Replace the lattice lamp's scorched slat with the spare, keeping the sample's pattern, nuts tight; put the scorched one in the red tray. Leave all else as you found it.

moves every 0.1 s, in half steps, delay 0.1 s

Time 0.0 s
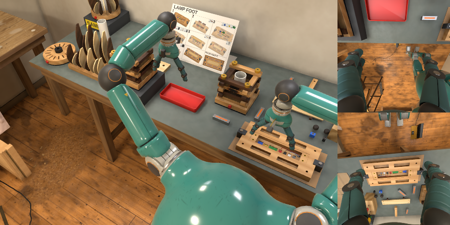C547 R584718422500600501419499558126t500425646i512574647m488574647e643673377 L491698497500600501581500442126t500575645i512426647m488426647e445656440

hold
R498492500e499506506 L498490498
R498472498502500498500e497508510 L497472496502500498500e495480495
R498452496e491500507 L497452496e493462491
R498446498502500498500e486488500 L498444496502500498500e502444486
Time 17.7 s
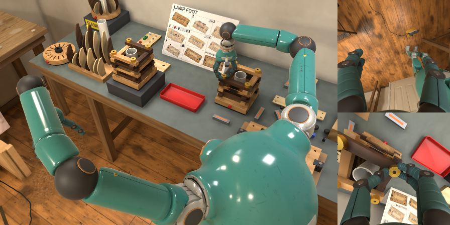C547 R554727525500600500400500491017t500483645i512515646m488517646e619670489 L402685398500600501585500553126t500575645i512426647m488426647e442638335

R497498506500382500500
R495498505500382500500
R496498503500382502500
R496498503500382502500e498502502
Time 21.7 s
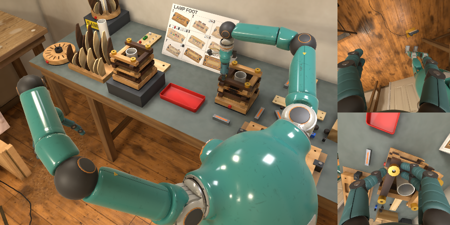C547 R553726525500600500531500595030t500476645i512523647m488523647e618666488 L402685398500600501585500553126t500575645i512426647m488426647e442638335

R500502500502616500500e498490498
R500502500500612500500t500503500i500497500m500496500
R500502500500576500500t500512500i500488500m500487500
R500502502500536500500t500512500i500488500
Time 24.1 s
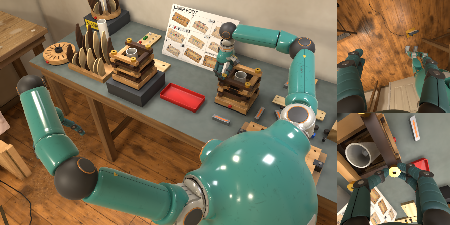C547 R554727526500600500425500434016t500483645i512515646m488516647e619671490 L402685398500600501585500553126t500575645i512426647m488426647e442638335

R496498503500382502500
R496498503500382500500e496504502
R496498502500382500500
R496498502500382500500
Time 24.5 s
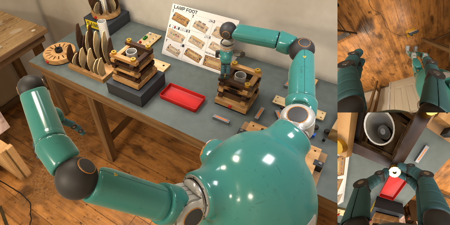C547 R554727526500600500502500400016t500483645i512515646m488516647e619672490 L402685398500600501585500553126t500575645i512426647m488426647e442638335

R496498500498380500500e498504502
R496498500500386500500t500515493i500490496m500488495
R498498500500426502500t500506498i500496499m500495499
R498498500500468502500t500499500i500501500m500501500
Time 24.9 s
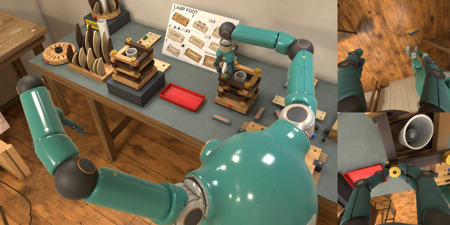C547 R553727526500600500575500434016t500483645i512516646m488517647e618673490 L402685398500600501585500553126t500575645i512426647m488426647e442638335

Rt500498500i500502500m500501500
Rt500497500i500502500m500502500
Rt500496500i500503500m500503500
Rt500495500i500505500m500505499
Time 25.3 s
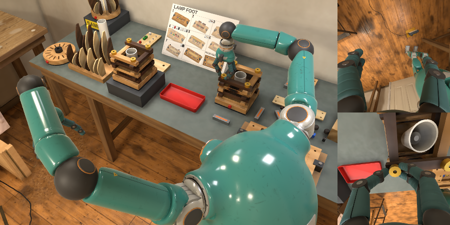C547 R553727526500600500580500440022t500480645i512519647m488519647e619674490 L402685398500600501585500553126t500575645i512426647m488426647e442638335

Ri500505500m500505499
R500500500500506500500m500503500
R502498500500514500500i500501500m500501500
R502498500500548498500
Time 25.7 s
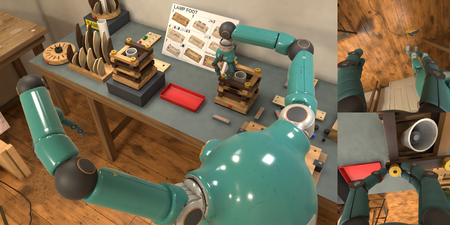C547 R553727526500600500578500437031t500476645i512524647m488524647e619674490 L402685398500600501585500553126t500575645i512426647m488426647e442638335

R502498500500588498500m500499500e498490498
R500498500500610500500
R502496502502616500500
R502500500500616500500
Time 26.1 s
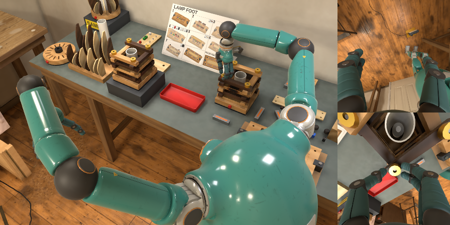C547 R553726526500600500524500403030t500476645i512524647m488523647e619672490 L402685398500600501585500553126t500575645i512426647m488426647e442638335

R502500500500616500500e500490498
R500500500500616500500
R500500500500616498500
R502500498500616498500
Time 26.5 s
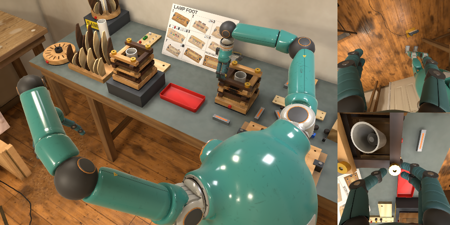C547 R554726526500600500442500419030t500476645i512524647m488523647e619671490 L402685398500600501585500553126t500575645i512426647m488426647e442638335

R502500498502616500500e502490496
R502500498502616500500
R500498498500616500500
R498502498500616500500e496492500
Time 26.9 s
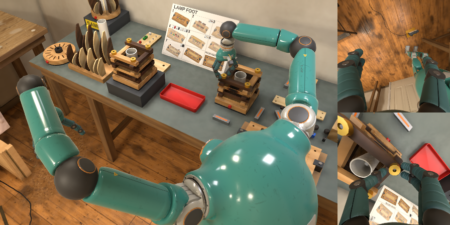C547 R554726526500600500400500492030t500476645i512524647m488523647e619669489 L402685398500600501585500553126t500575645i512426647m488426647e442638335

R498500500500616500500
R500498500500616500500
R500500498500616500500e498490498
R500500498502616498500
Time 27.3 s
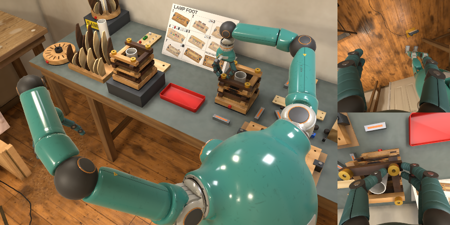C547 R554726526500600500429500571030t500476645i512524647m488523647e619668489 L402685398500600501585500553126t500575645i512426647m488426647e442638335

R498500500502614498500
R498500500500616500500
R498500500500616500500e498490498
R500500500502616500500
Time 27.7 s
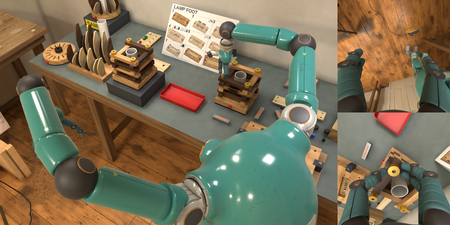C547 R553726525500600500508500600030t500476645i512524647m488523647e618667489 L402685398500600501585500553126t500575645i512426647m488426647e442638335

R498502500502616500500
R498502502500616500500
R500504502500614500500t500502500i500497500m500497500e496490498
R500502500500582500500t500510500i500489500m500489500
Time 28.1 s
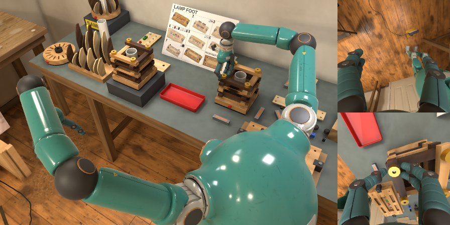C547 R553727526500600500581500559030t500476645i512524647m488523647e618665488 L402685398500600501585500553126t500575645i512426647m488426647e442638335

R500498500500542500500t500511500i500488500m500488500
Rt500501499i500498499m500498499
R500502500500496500500t500505497i500498498m500495497
R500502500500456500500t500512494i500494496m500491495
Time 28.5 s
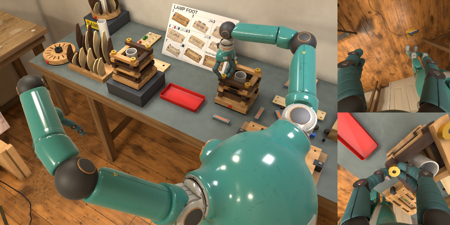C547 R553726525500600500594500534020t500481646i512516647m488518647e617664488 L402685398500600501585500553126t500575645i512426647m488426647e442638335

R500500500500412500500
R500498500500390500500t500512496i500493498m500490497e502504500
R502498500500384500500t500513496i500493498m500489497
R502498500500382500500t500515494i500491497m500488496
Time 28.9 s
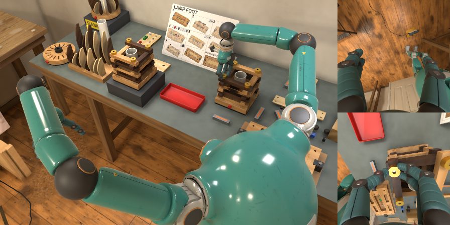C547 R553727525500600500555500583017t500482645i512515645m488517646e618665488 L402685398500600501585500553126t500575645i512426647m488426647e442638335

R502500500500382502500t500517493i500490497m500486495
R502500502498382502500t500518492i500489496e502504500
R502498502498382500500
R502498502500382500500i500490496
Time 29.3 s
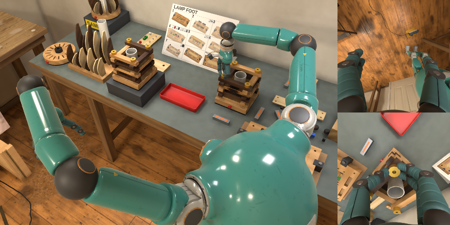C547 R553727525500600500471500596016t500482645i512515646m488516646e619667489 L402685398500600501585500553126t500575645i512426647m488426647e442638335

R502500502500382500500
R502500504500384500500e502504500
R500498504500382500500
R500498504500382500500
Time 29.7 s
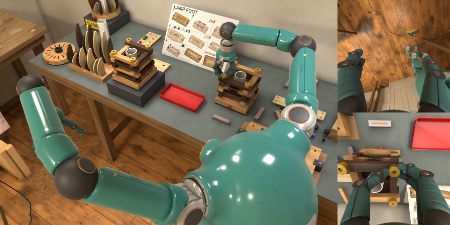C547 R554727525500600500408500539016t500483645i512515646m488516646e619669489 L402685398500600501585500553126t500575645i512426647m488426647e442638335

R500500504498382502500e500504502
R500498504498382502500
R498498504500382500500
R498498504500382500500
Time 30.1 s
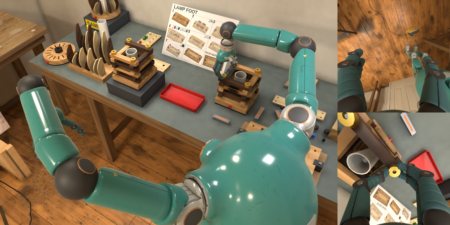C547 R554727526500600500411500454016t500483645i512515646m488516646e619670489 L402685398500600501585500553126t500575645i512426647m488426647e442638335

R498498504500382500500e496502502
R498498504500382502500
R496498502500382502500
R496498502500382500500
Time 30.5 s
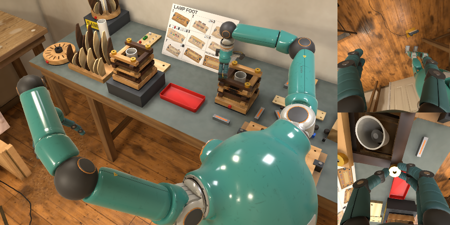C547 R554726526500600500478500402016t500483644i512516646m488517646e619671490 L402685398500600501585500553126t500575645i512426647m488426647e442638335

R496498502500382500500t500516493i500489496m500485494e496502502
R496498500500382500500
R498498500500386502500t500514494i500490497m500487495
R498498500500420502500t500506498i500496499m500495498
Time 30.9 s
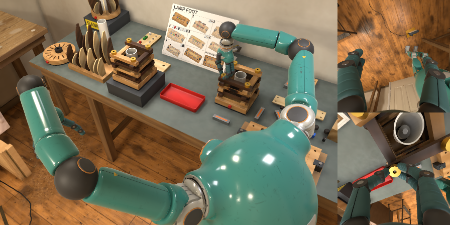C547 R553726526500600500561500421016t500483644i512516646m488517646e618673490 L402685398500600501585500553126t500575645i512426647m488426647e442638335

R498498500500464500500t500499500i500501500m500501500
R500500500t500498500i500502500m500501500
Rt500497500i500503500m500502500
R500500500t500496500i500503500m500503500
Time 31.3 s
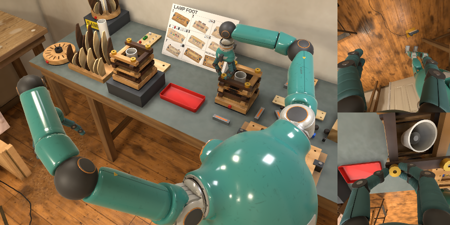C547 R553726526500600500580500440020t500481645i512518646m488519647e619674490 L402685398500600501585500553126t500575645i512426647m488426647e442638335

Rt500497500i500503500
Rt500499500m500502500
R500500500500504500500t500499500i500502500m500502500
R500498500500510500500t500498500
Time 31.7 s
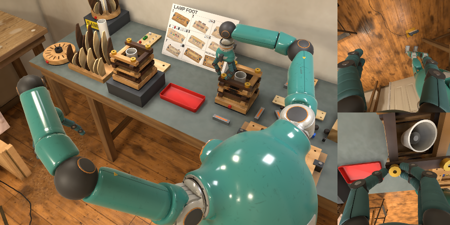C547 R553726526500600500579500439026t500478645i512521646m488522647e619674490 L402685398500600501585500553126t500575645i512426647m488426647e442638335

R500498500500538500500e500490498
R502498500500580500500i500501500
R502498500500608500500
R502498500500614500500
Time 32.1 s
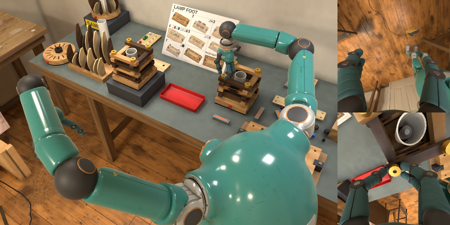C547 R553726526500600500548500412029t500477645i512522646m488523647e619673490 L402685398500600501585500553126t500575645i512426647m488426647e442638335

R502498500500616498500t500499501e498490498
R502500500500616498500
R500500500502616500500
R500502500502616500500e500492498
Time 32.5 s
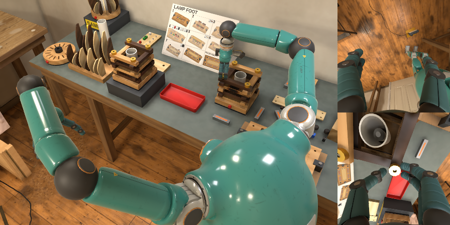C547 R554726526500600500465500406030t500476646i512523646m488523647e619671490 L402685398500600501585500553126t500575645i512426647m488426647e442638335

R502500500500616500500
R500498500500616500500
R500500498500616500500
R500500498500616500500e498488498
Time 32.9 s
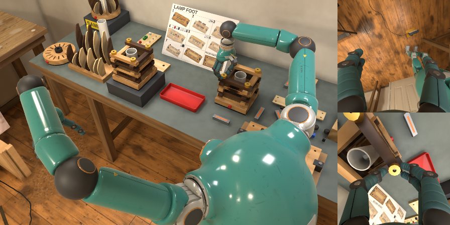C547 R554726526500600500406500467030t500475646i512523646m488523647e619670489 L402685398500600501585500553126t500575645i512426647m488426647e442638335

R500500498500616500500
R500498498500616498500
R500500498500616498500
R498500500502616500500e498490498
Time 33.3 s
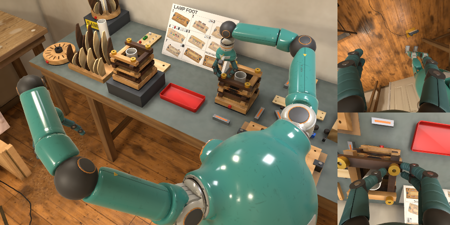C547 R554726525500600500413500550030t500475646i512523646m488523647e619669489 L402685398500600501585500553126t500575645i512426647m488426647e442638335

R498500500502616500500
R500500500500616500500
R500502500500616500500e498490498
R498500500500616500500
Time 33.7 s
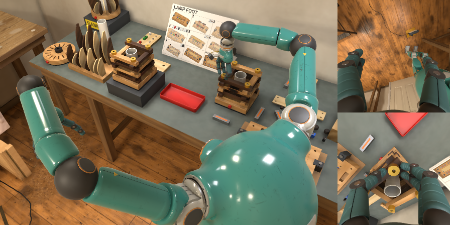C547 R554726525500600500482500598030t500475646i512523646m488523647e618667489 L402685398500600501585500553126t500575645i512426647m488426647e442638335

R498498500500616500500
R498500500502616500500
R500504500502616498500e496490498
R500504502500616498500t500502500m500498500
